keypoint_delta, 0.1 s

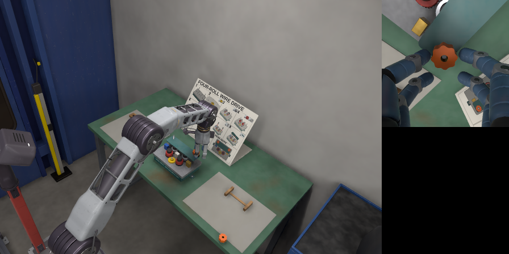R 134 1041 1033, 0 100 1, 3 -1 100, 36, tips 18 -27 146, 18 26 147, -18 26 146, -18 -25 146. Base. Camera 1156, 6 65 76, 100 -9 0

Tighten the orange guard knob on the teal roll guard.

R498500508525501511474501490t500500500i500500500m500499500 B500500500
